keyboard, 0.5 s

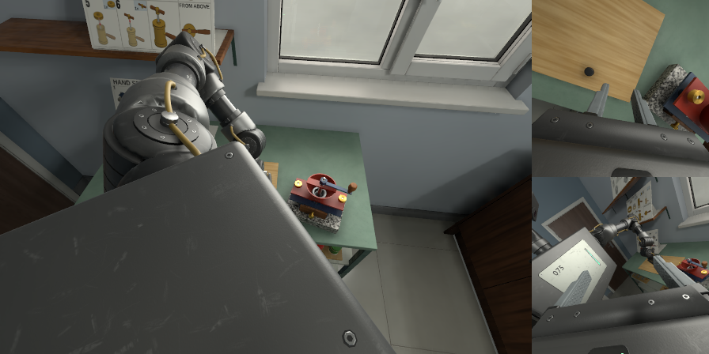R 321 227 -3, -79 7 61, 59 36 72, 110. L -30 702 451, 7 94 32, 99 -9 6, 40. Head 60 54. Camera 829, 0 81 59, 100 0 0

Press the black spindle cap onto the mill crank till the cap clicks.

L> a61 f53 w1 i2 e7 j4
